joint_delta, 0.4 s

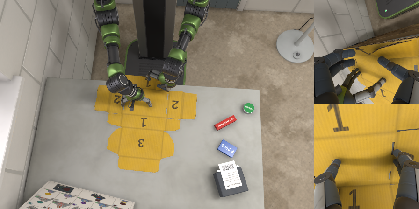R joints -14 8 87 37 -81 102, 520 -44 17, 8 -1 -100, -1 -100 1, 125, tips 0 -72 145, 12 69 147, -12 72 146. L joints -16 -4 106 0 -95 -99, 408 35 52, -18 -61 -77, 39 68 -62, 47, tips 0 32 129, 12 -31 131, -12 -32 131. Torso joints 750. Base. Camera 969 108 1435, -30 -3 -95, -8 100 -1

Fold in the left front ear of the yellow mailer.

R501499484501508487498t500501501i500500500m500498501 L610509503547511515499t500499500i500500500m500500500 T499
